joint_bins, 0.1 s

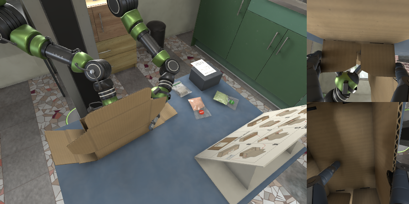R joints -40 0 79 -33 -51 -123, 427 14 17, 1 0 -100, -100 2 -1, 86, tips 0 -51 145, 12 51 146, -12 52 146. L joints 16 0 60 86 -57 138, 458 110 48, 2 -90 -44, 100 1 2, 126, tips 0 92 135, 12 -85 140, -12 -86 139. Torso joints 759. Base. Camera 852 -83 640, -53 36 -77, 53 85 3

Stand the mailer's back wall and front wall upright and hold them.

128 128 128 128 128 128 168 128 128 128 128 128 128 128 128 128 128 129 127 128 128 128 255 128 118 129 128 137 130 128 136 130 128 128 128 128
